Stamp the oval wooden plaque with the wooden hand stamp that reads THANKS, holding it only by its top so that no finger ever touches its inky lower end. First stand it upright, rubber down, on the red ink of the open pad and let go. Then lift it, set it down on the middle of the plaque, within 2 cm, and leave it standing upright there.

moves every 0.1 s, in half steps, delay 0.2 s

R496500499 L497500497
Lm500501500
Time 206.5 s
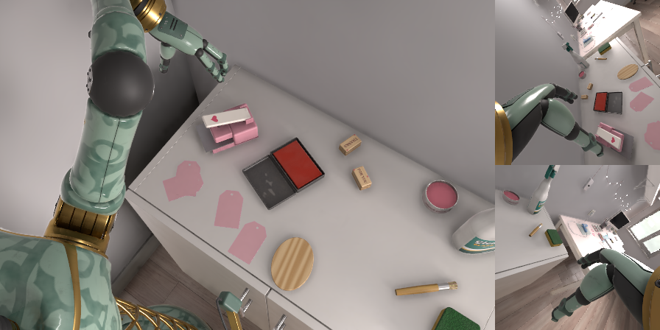C564 R506673255500600500598500481081t513490603i518589604m503590605e454611213 L467656372500600500402500519081t513510603i518411604m503411605e456604328

Li498500500m500516499
Li496500500m500537488
Li496500500m501547468
Li497500500m502535463
Lm501515473
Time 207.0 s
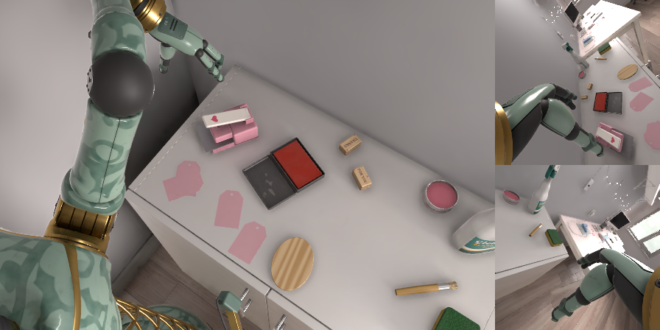C564 R506673255500600500598500481081t513490603i518589604m503590605e454611213 L467656371500600500402500519073t513510603i515411604m503439599e456604328

hold
Lm500501494
Lt500499500
L520514498506506496500t500491501i500508501
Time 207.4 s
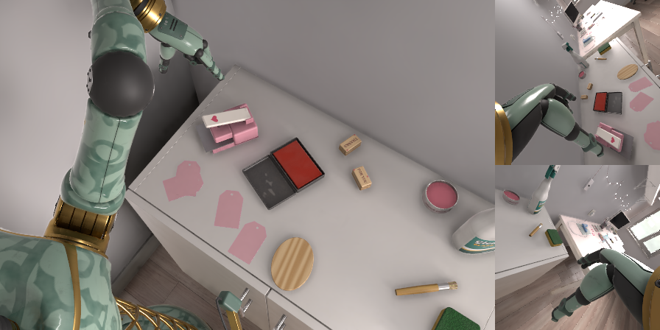C564 R506673255500600500598500481081t513490603i518589604m503590605e454611213 L467656371500600500402500519061t513510603i513411604m505463566e456604328

L552538496514514490500t500486501i500511501
R499500497 L575552496522520486500t500485501i500514501
L582558496524522485500t500488500i500513500
L582560496522522484500t500488500i500513500
